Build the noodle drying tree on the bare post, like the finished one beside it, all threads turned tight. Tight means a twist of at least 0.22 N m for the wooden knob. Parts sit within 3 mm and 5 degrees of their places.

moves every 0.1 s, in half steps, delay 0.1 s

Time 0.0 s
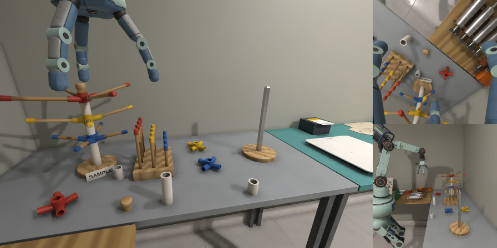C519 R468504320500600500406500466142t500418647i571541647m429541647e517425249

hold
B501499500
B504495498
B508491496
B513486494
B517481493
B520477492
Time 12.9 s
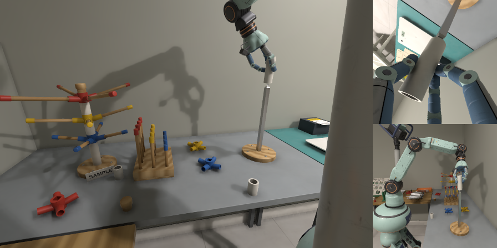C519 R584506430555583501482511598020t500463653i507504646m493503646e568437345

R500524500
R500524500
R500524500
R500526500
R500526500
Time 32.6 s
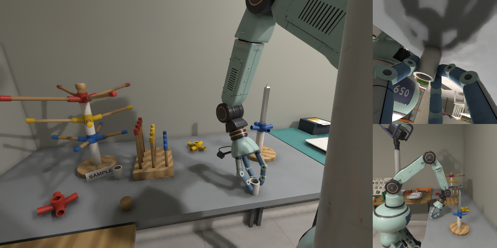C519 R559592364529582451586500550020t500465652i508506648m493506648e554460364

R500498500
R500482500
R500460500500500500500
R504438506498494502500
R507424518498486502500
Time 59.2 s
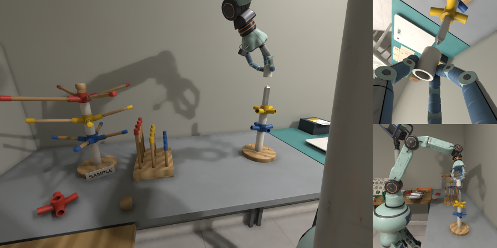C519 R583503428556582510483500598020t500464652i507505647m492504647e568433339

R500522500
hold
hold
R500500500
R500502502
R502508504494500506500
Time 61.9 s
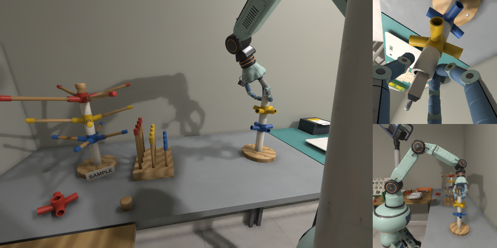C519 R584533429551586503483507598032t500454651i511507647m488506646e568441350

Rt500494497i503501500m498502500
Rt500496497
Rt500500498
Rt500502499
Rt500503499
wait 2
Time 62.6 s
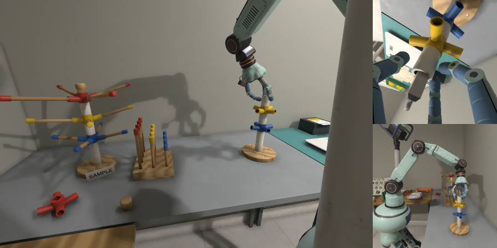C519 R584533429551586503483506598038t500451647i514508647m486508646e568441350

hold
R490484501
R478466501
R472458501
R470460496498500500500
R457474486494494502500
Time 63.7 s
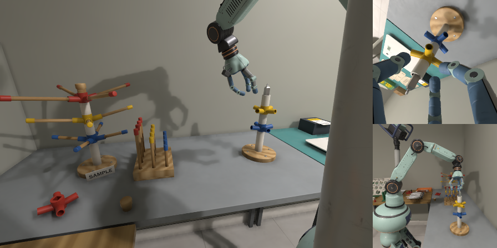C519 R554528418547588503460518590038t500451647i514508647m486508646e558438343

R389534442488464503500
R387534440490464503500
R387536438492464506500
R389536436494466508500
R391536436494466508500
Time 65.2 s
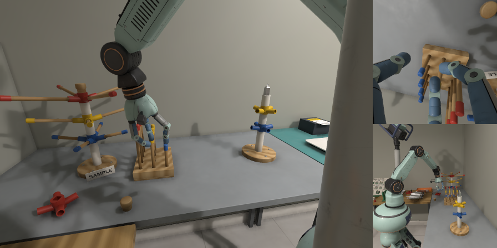C519 R465560365511598518402508516038t500451647i514508647m486508646e523447326

R395540434499460514500
R393538436501456512500
R393536436503452512500
R393534436507448512500
R395532436513444511500
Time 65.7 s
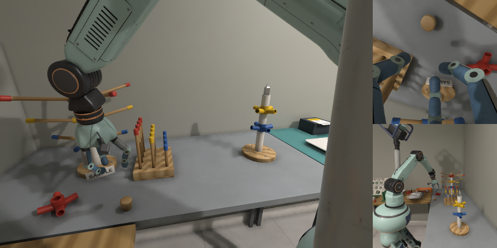C519 R438569348495598521402499478038t500451647i514508647m486508646e509457318

R399530437516444509500
R409528443518446509500
R428528460516456507500
R451528479512472505500
R470532496506486502500
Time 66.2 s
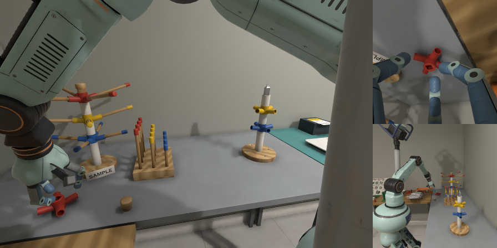C519 R413578333477593528424500435038t500451647i514508647m486508646e499469310

R483534509
R493522510
R500508504
hold
hold
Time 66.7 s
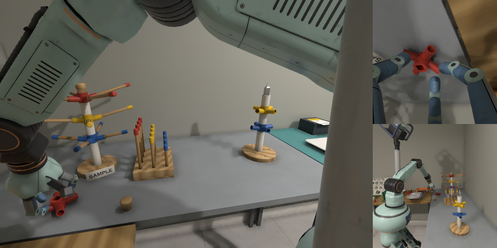C519 R411583335476593528425500434038t500451647i514508647m486508646e497473311

R496520506
R491540512
R489550513
R489550513
R493540514
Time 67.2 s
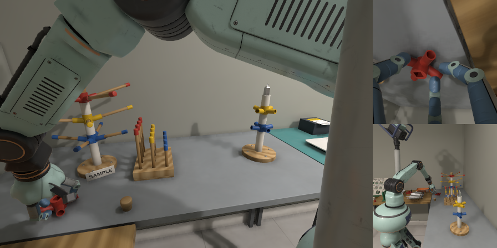C519 R409591337476593528425500434038t500451647i514508647m486508646e493481312

R497528514
R500516508
hold
hold
hold
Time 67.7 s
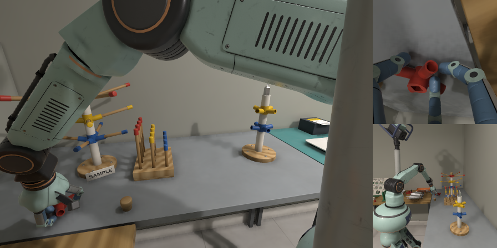C519 R409597339476593528425500434038t500451647i514508647m486508646e492485313

Rt500511500i496498500m504497500
Rt500506503
Rt500506502i496498500m504498500
Rt500506502i495497499m505498500
Rt500507501
Rt500508501
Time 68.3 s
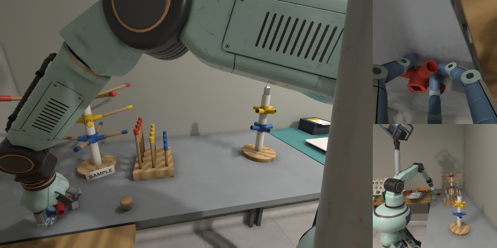C519 R409596339476593528425500434023t500461649i508505647m491505646e492484313

Rt500509501m501499500
Rt500510500
Rt500511499
Rt500512498
Rt500513497
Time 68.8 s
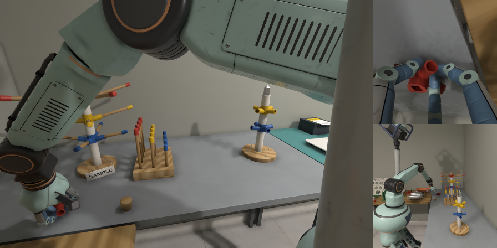C519 R409596339476593528425500434013t500474650i507505647m492505647e492484313

Rt500513497i499498500m502498499
Rt500513496i499496499m502495498
Rt500513496i498493499m503492498
R500498500t500513496i497489497m503489497
R500480500i496488496
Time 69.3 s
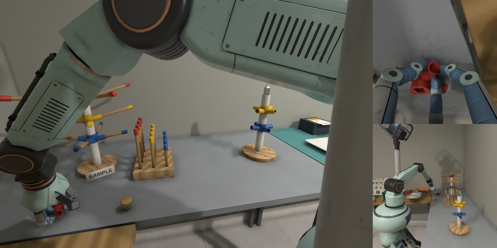C519 R409596339476593528425500434012t500478650i508507648m493507648e492484313

R504458500
R514440501498510500500
R528432499492524496500
R548426503486542491500
R566426506485556489500
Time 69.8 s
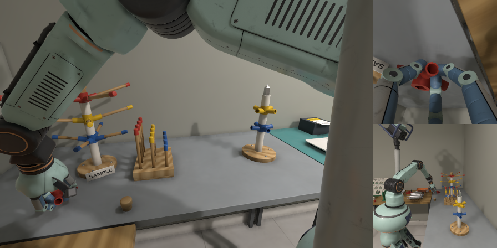C519 R415581339483595527414499448011t500477651i508504648m493506648e498472313

R578424508483564487500
R584428508483566483500
R587428513485566481500
R591426517487566479500
R597422521489566477500
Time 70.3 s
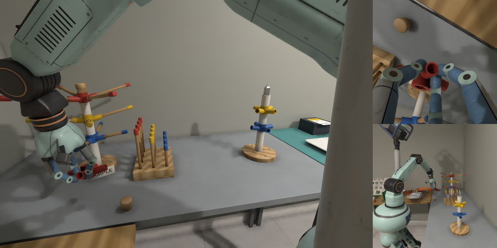C519 R436562341507598517400507500011t500477651i508504648m493506648e508458317

R601422527491566477500
R598422535493562476500
R598426541495556476500
R599426551497554476500
R599430557499550476500
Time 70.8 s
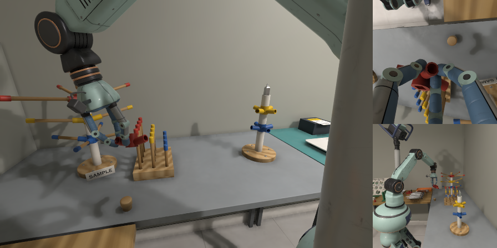C519 R463541350531595500419527552011t500477651i508504648m493506648e521447324

R595436563501546476500
R596440569501544476500
R598446575501540478500
R598450579503538480500
R598454579505536482500
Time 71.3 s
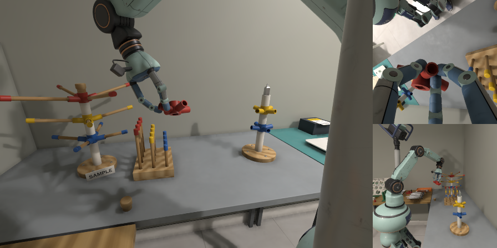C519 R490525368546587484453539579011t500477651i508504648m493506648e532443333

R596458579505534484500
R598462579507532486500
R602466584507532488500
R602472582509532490500
R604474582511534491500
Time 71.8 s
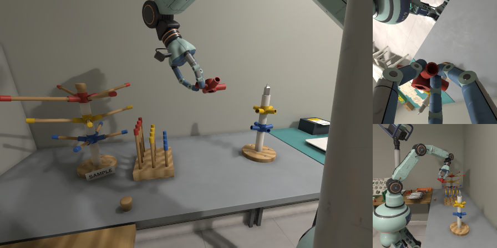C519 R517514389549583473485539591011t500477651i508504648m493506648e543443343

R604474578512536493500
R606478578514536495500
R606480576516536497500
R608480576518538497500
R608480574522538499500
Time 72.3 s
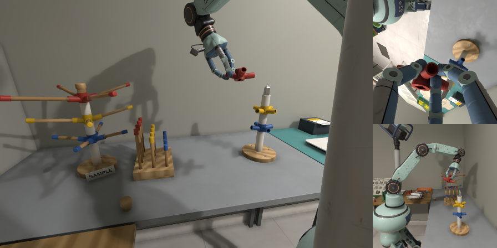C519 R545508410542585467519527594011t500477651i508504648m493506648e556446352

R608482572526538499500
R609484568528538497500
R601488563528536497500
R579496550524528499500
R554508535518518499500
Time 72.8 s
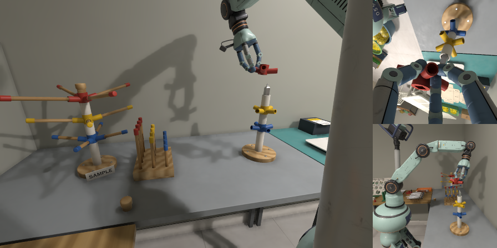C519 R574504429531592475552505585011t500477651i508504648m493506648e569448359

R527524519510510499500
R508532506
R500522500
hold
hold
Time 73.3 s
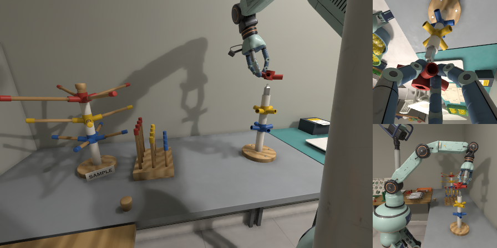C519 R579509432530593479558500582011t500477651i508504648m493506648e571449359

R498512500506504496500
R498524500510508495500
R498526498508506496500
R500524498
R500522500
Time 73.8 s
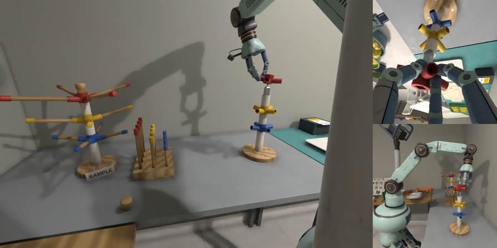C519 R579514432532593482561494579011t500477651i508504648m493506648e570447357

R500522502
R500524502
R500526500500500502500
R498526500i499499498m500497498
R498526500502500502500i500500498m500495498
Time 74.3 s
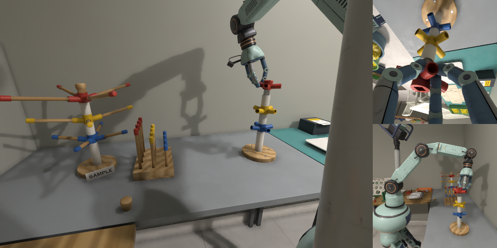C519 R579521432531593482561495579011t500477651i508504648m493506648e570448358

R498524500502500502500m499494497
R500522500502500502500i499495498m501490497
R500514502i498491497m504489496
Ri496489497m503489498
hold
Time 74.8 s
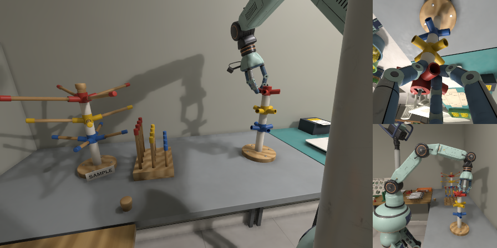C519 R579526432530594483561494579012t500479650i508507647m492508647e570448358

hold
R500500498i498496498m500496499
R498500498i496494497
Ri495493496
Ri494490495m501494499
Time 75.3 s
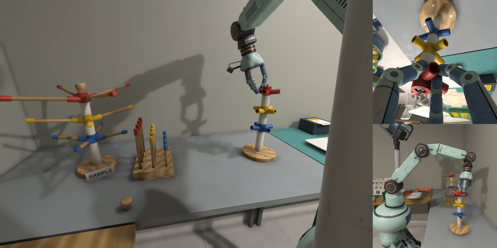C519 R579526432530594484561494579013t500479650i508507648m492508647e570447358

Ri494488495m501494499
Ri494488494
Rt500496499i504503500m496503500
Rt500495499
Rt500495499i504503500
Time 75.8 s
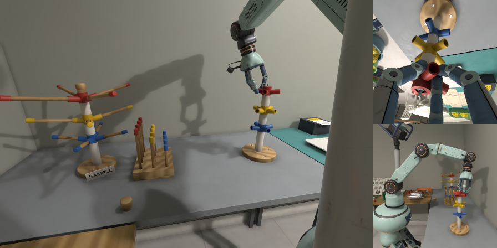C519 R579526432530594484561494579019t500475649i511509647m490510647e570447358

Rt500495498i504503500m496502500
Rt500494499i502500500m498499500
Rt500493499i501499500m499498500
Rt500491500m499497500
Rt500491499i500498499
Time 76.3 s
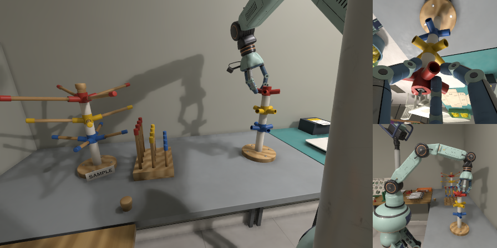C519 R579526432530594484561494579027t500467648i513509647m487509647e570447358

Rt500491499
Rt500490499m500499499
Rt500490499
hold
hold
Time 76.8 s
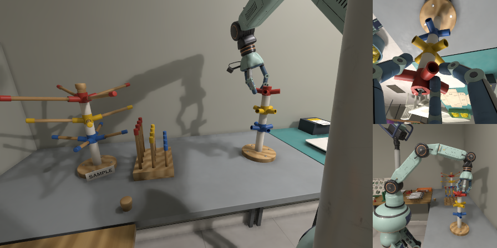C519 R579526432530594484561494579036t500452647i513507646m487508647e570447358

R496482504t500511500i514508501m486508501
R492464508t500509500i522513500m478512500
R487456509
R482456507498498500500
R470468496492488502500i505503500
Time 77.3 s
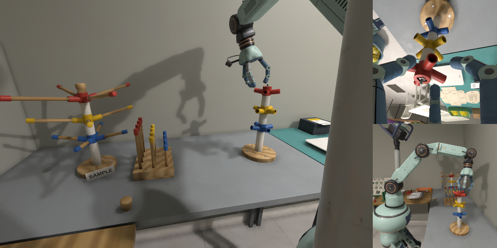C519 R576517434530594484560495580062t500460647i533519647m467519647e569448358

R455486482488476503500
R434504466482460507500
R414516455476446509500
R407524449476442509500
R403530447477440511500
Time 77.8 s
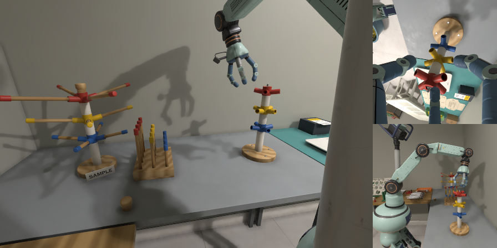C519 R557518424532592479524513596064t500460647i535520647m465520647e561446355

R397538442477438511500
R395540436477438511500
R397542436481442513500
R399542435483446513500
R400544431485446513500
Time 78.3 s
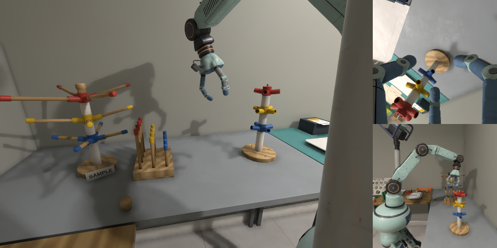C519 R529529407534592481467531589064t500460647i535520647m465520647e550444348

R400546429485448515500
R404546427487450517500
R406546425489452517500
R408546423489452517500
R410546423489450517500
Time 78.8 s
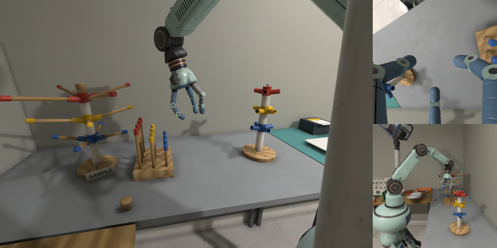C519 R502542387529595486426532559064t500460647i535520647m465520647e539444341

R410548421489448519500
R412550421491446522500
R414550421493442522500
R414552421495440522500
R416552423497438522500
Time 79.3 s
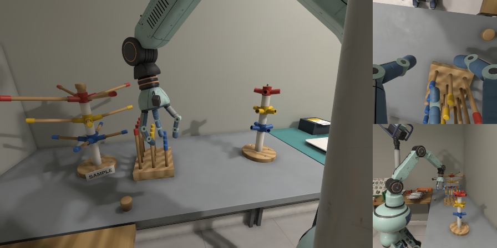C519 R478556365518598491402519509064t500460647i535520647m465520647e529446333

R420552430499438522500
R425554436503438522500
R431556444505442522500
R446556459503454516500
R463556474503468510500
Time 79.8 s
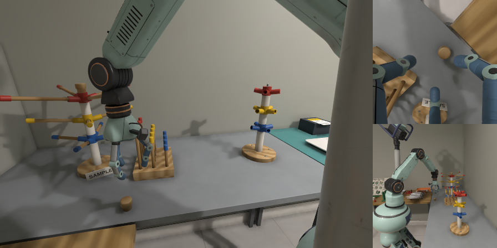C519 R458571349503600499410502456064t500460647i535520647m465520647e518451327

R483548489502486506500
R494542496500496504500
R500524502
hold
hold
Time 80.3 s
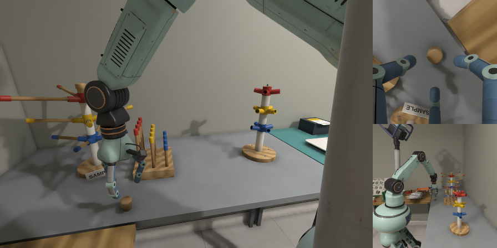C519 R455580348500600500413500450064t500460647i535520647m465520647e515455328

hold
R502522498t500505500i495497500m504498500
R502546498
R502558498t500505500m504498500
R502556498t500505500i495497500m504497500
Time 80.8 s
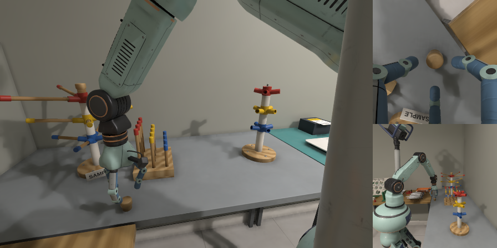C519 R456588347500600499413500450055t500465647i530518647m468518647e511460329

R500544498502500500500t500504500m504497500
R500532500t500502499i497498499m503498499
R500518500t500507498i491494497m509495497
Rt500502499i497498499m503499499
Rt500505499i493496498m506497498
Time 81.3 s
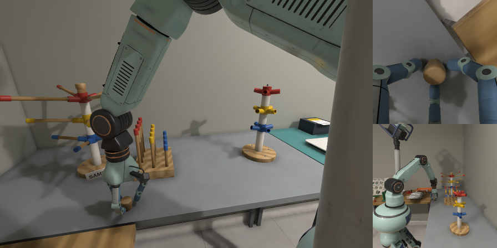C519 R456595347500600500413500450038t500472645i523513645m476514645e509465330

Rt500497502i504503502m497502502
Rt500502502i499499502m501499502
Rt500502501i499499502
Rt500505500i496498500m503498500
Rt500506500i495497500m504498500
Rt500505500i495497500m505498500
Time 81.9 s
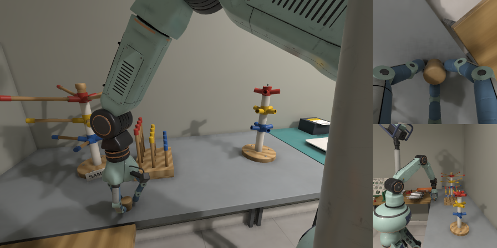C519 R456595347500600500413500450034t500475647i521512647m477513647e509464330

Rt500505500i495497500m504498500
Rt500504499i495497498m504498499
Rt500511495i486492492m513492493
Rt500517491i478488486m522487487
Rt500520490i476486485m524486486
